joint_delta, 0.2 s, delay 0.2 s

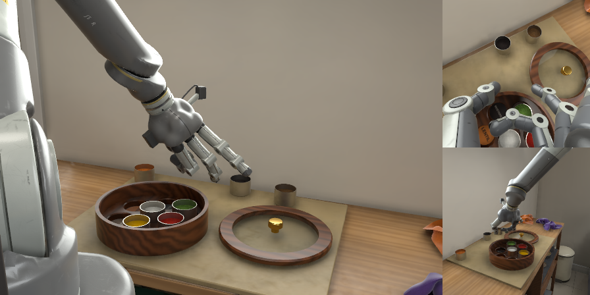R joints -33 40 -37 106 -16 24 145, 686 -73 124, 35 -40 -85, -71 -70 4, 60, tips 0 -43 176, 30 126 155, 0 40 178, -30 -25 119. Torso joints 755. Base. Camera -248 -234 498, 94 12 -33, 14 -99 3

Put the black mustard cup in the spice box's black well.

R709512660413523431267499t500500500i500500500m500501500 B500500500
